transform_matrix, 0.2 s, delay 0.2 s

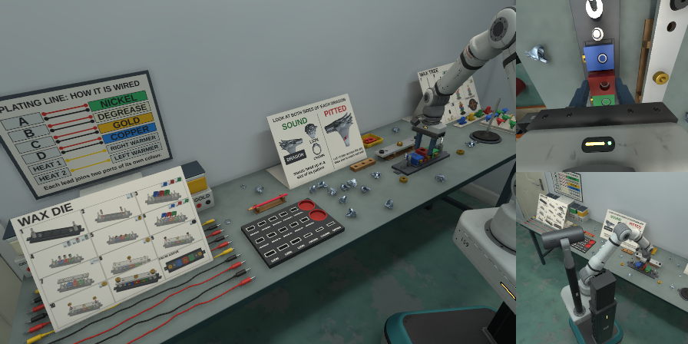R 38 -524 63, 0 0 -100, 44 -90 0, 47. Base. Camera 722 513 670, 1 -85 -53, -100 4 -9
matrix: 0.898 0.439 -0.001 0.038 0.439 -0.898 0.000 -0.524 -0.001 0.000 -1.000 0.063; gripper: 0.047
base: 0.000 0.000 0.000

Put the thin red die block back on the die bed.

matrix: 0.898 0.439 -0.001 0.038 0.439 -0.898 -0.002 -0.524 -0.001 0.001 -1.000 0.059; gripper: 0.041
